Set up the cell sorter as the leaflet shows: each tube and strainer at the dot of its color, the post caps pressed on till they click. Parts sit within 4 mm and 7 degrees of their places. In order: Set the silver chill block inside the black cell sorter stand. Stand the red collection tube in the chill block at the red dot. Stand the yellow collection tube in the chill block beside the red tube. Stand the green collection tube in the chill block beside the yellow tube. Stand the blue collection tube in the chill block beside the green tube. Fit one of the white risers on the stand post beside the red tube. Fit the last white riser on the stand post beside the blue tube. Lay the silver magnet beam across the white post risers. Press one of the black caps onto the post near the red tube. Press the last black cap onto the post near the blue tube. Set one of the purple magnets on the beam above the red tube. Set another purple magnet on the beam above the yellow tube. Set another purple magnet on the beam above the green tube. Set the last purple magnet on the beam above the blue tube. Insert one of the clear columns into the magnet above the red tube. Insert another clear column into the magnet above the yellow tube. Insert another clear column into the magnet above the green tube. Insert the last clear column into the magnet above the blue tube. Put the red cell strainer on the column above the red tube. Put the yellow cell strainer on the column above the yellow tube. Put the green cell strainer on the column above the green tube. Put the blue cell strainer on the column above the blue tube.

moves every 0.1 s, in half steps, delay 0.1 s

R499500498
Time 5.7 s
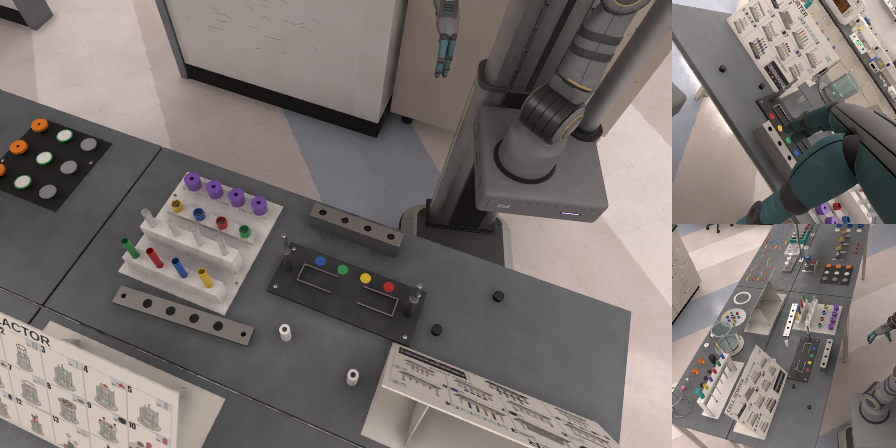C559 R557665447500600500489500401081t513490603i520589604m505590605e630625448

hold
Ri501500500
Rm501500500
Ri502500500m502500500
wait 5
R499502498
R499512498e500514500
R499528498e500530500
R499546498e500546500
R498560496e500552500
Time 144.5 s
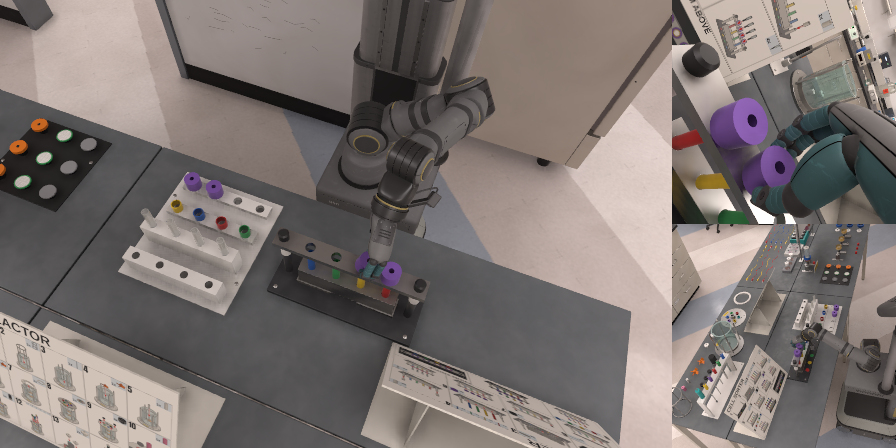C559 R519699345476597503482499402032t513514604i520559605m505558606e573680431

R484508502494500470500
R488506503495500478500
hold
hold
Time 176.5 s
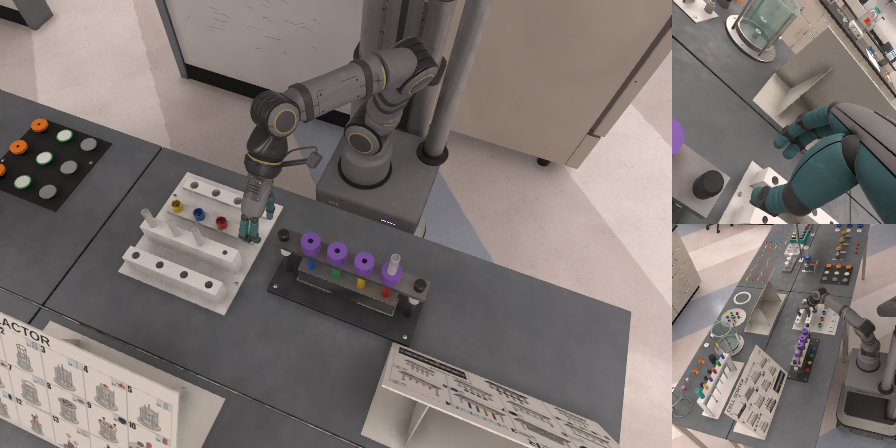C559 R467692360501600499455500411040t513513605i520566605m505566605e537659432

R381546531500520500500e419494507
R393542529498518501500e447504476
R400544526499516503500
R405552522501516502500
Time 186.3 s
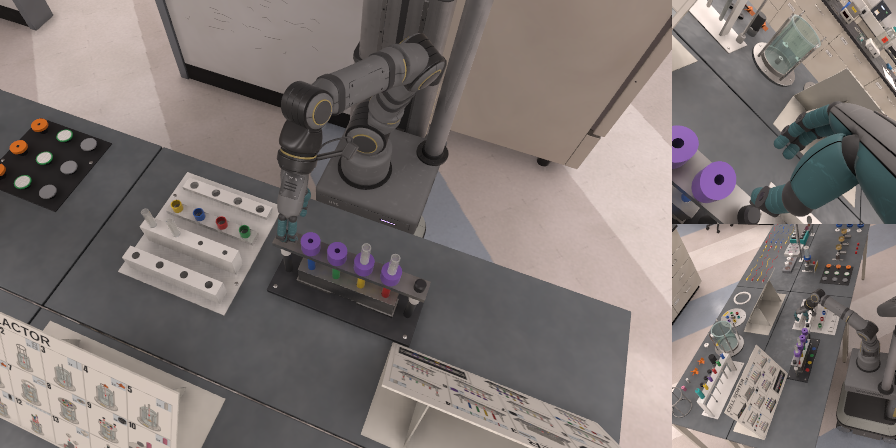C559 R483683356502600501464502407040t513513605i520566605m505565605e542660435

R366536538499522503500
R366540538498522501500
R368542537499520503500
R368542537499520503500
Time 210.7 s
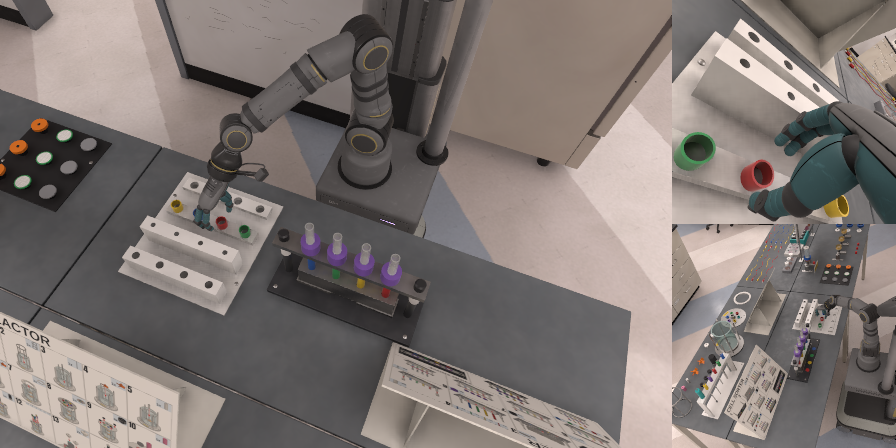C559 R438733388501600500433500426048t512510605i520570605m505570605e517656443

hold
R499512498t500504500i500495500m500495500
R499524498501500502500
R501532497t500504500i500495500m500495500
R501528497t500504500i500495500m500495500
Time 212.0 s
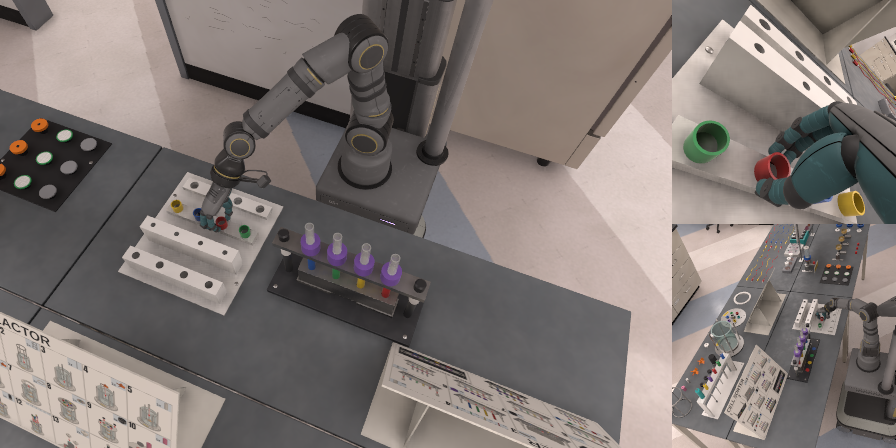C559 R438738388500600500433500426021t513521605i520555606m505555605e515657444

Rt501507498i499497499m500498499
Rt501512496i499496498m500496498
Rt501514496i499494498m500494498
hold
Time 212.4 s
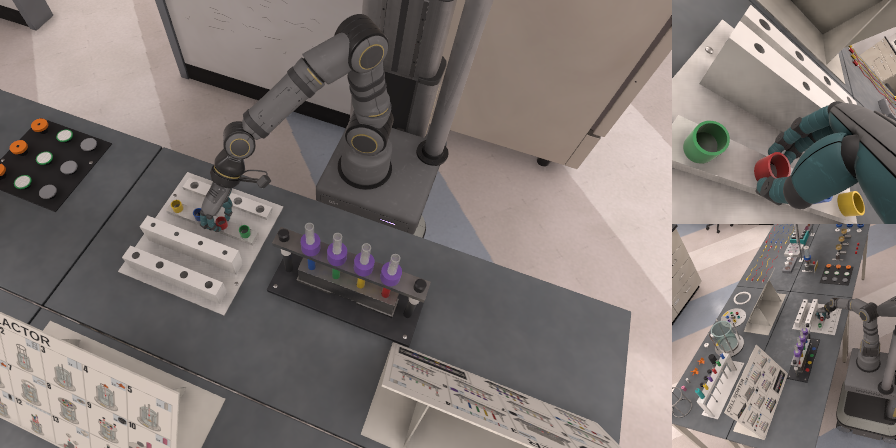C559 R438738388500600500433500426019t513523605i520554605m505554605e515657444

Ri499493498
hold
R499488498t501510497i499494498m500495498
R499468498t501509498i499495499
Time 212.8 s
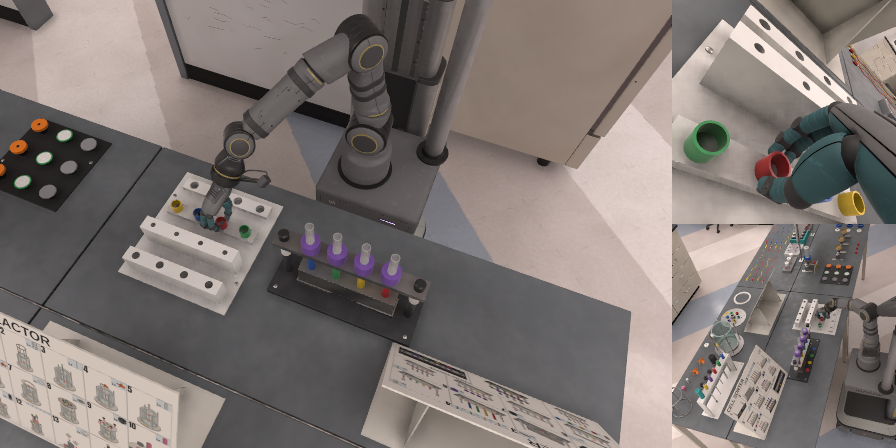C559 R438738388500600500433500426018t513523604i520554605m505554605e515657444

R504438498t500508498m500496498
R514410498500498500500t500508498i499496499m500496499
R533392495500496500500t500507499m500497499e578500474
R555384491502492499500e594506470
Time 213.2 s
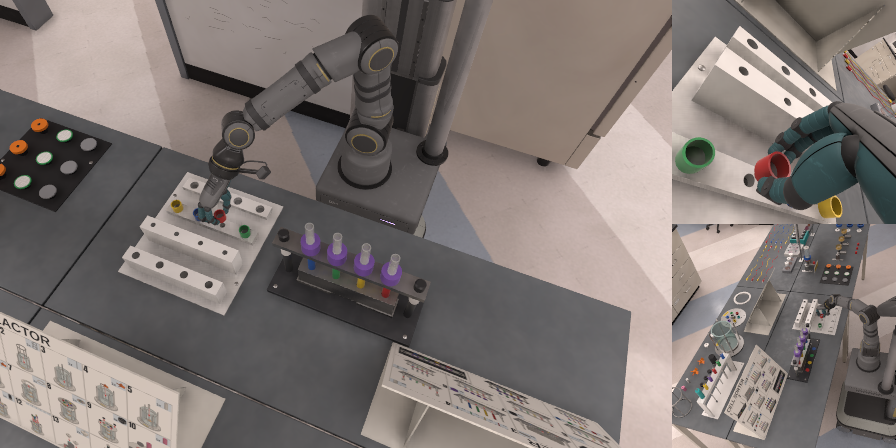C559 R439727388500600500434500425019t513523604i520554605m506554605e520656443

R575388487502488499500e600512470
R590392483502484499500i500497499e599518477
R601400478499482498500e593520485
R609408475499480498500t501507498e586524493
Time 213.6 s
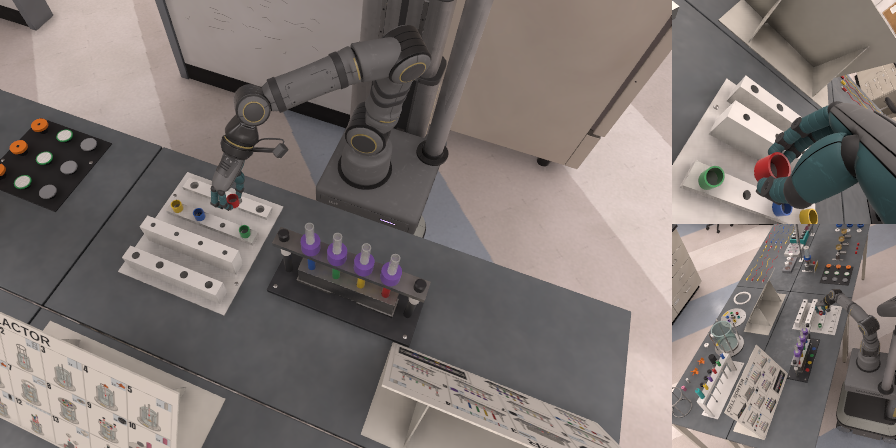C559 R451709386499600501439500421019t513522605i520554605m506554605e536658438

R611414470499480498500e575524499
R614420466501480497500e567526505
R616424461501480497500e557524507
R616430457501478497500e548522511
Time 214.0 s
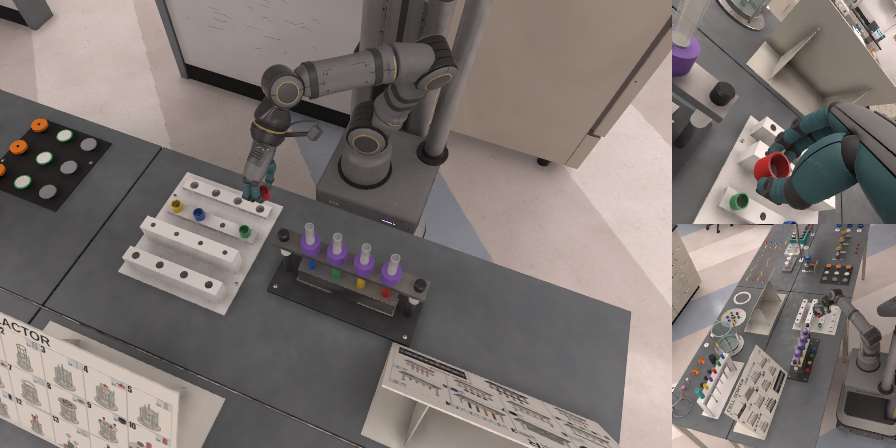C559 R470694381499600500448500415019t513522604i521554605m506554605e550662437

R616434450499478498500e539518510
R615436444499478498500e528514510
R615442438499476498500e518510508
R615446433502476499500e510504504
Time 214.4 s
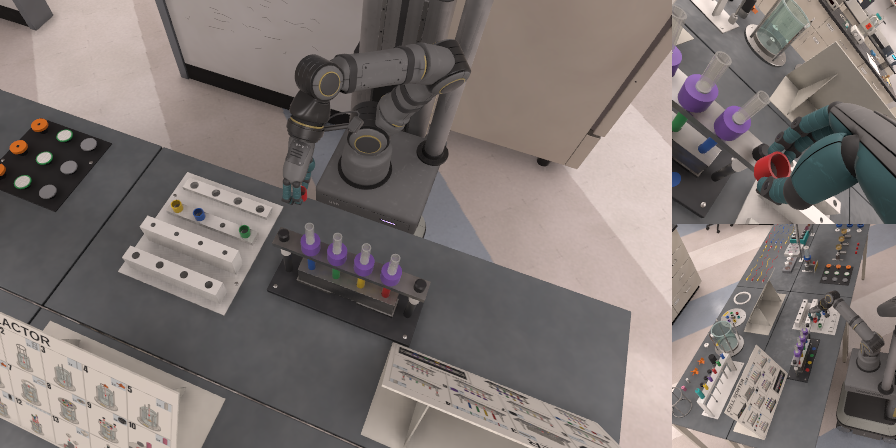C559 R489683373499600500459500409019t513522604i521554605m506554605e557665438

R613452428501476497500e502500499
R611454422499476498500e494496492
R608462417499476498500e488496486
R606468411499476498500e482494477
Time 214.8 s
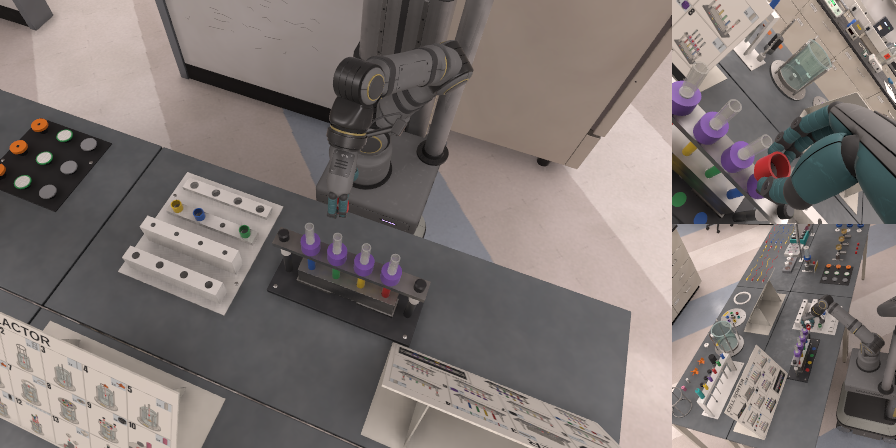C559 R508675361499600501472500404019t513522604i521554605m506554605e558666438

R599480410499478498500e479496470
R591494411499480498500e481498465
R571510425497484499500e490504470
R550524447497488499500e501506480
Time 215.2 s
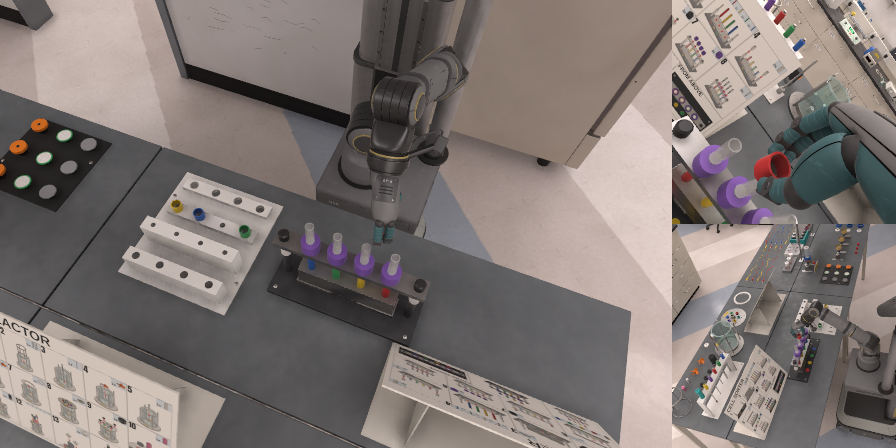C559 R525672346499600501484501401019t513522604i521554605m506554605e555665434

R525526470
R509518485
R500508496500498500500
hold
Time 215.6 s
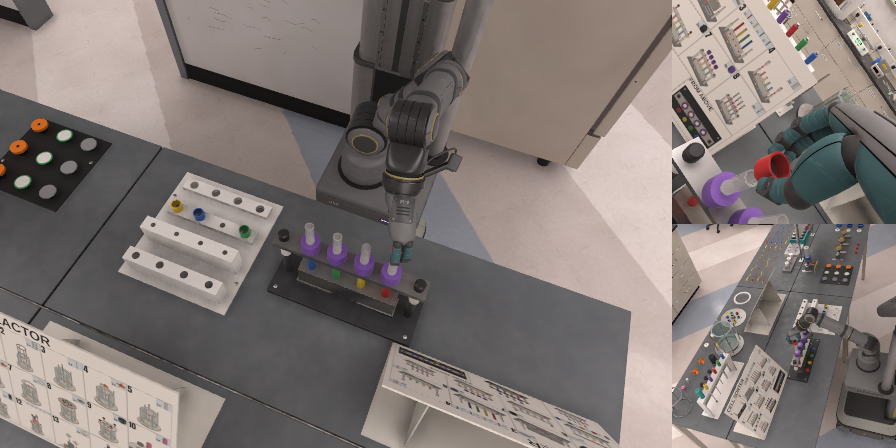C559 R530676341500600500488500401019t513522604i521554605m506554605e555666431

hold
hold
R497500499
R498504501496500502500
R498508501495500504500
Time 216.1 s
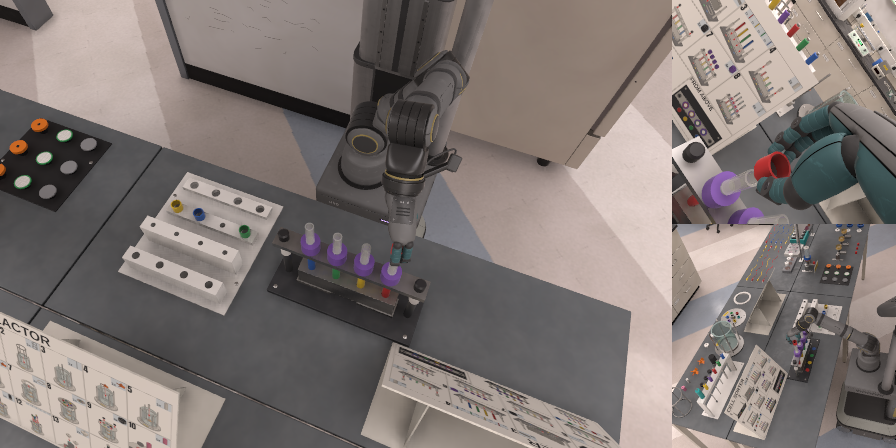C559 R530676341500600500488500401019t513522604i521554605m506554605e555666431

R498510501
R496510502
R496510500
R496510502
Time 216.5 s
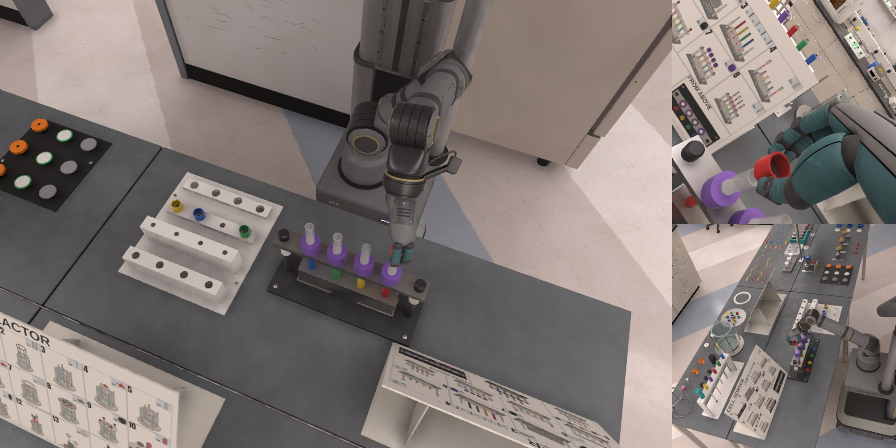C559 R530678341498600498488498401019t513522604i521554605m506554605e557667433

R498510501
R498512501
R497512499
R497514499
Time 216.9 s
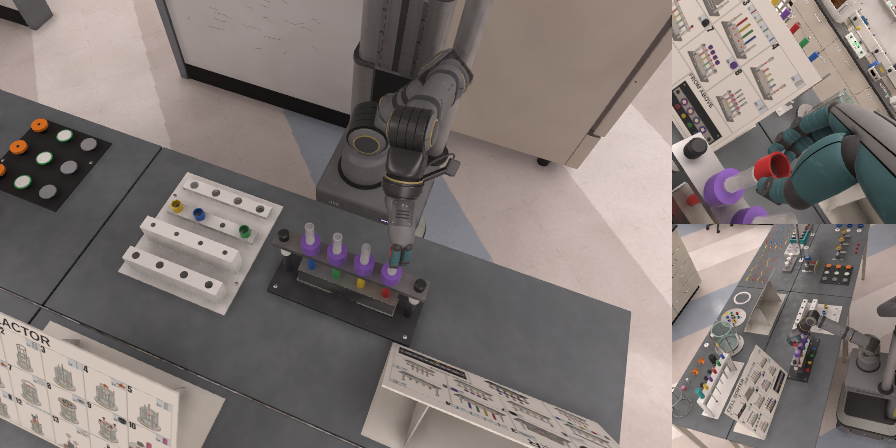C559 R530679341498600498488498401019t513522604i521554605m506554605e558667433

R497514499
R498512501
hold
R497504499t501506499
